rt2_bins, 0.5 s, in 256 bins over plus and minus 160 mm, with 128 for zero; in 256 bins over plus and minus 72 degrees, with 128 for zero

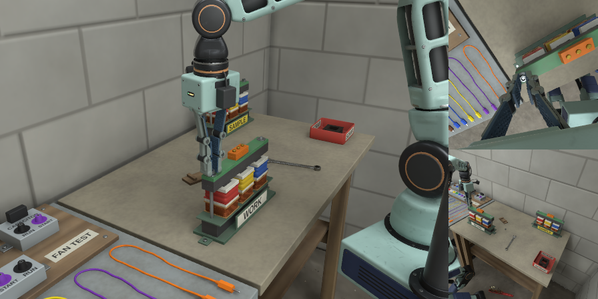R 309 326 173, 2 1 -100, 18 -98 0, 12. Base. Camera -319 717 530, 76 -51 -40, -56 -83 0

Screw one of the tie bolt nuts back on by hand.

0 128 128 129 128 128 25 254 128 128 128
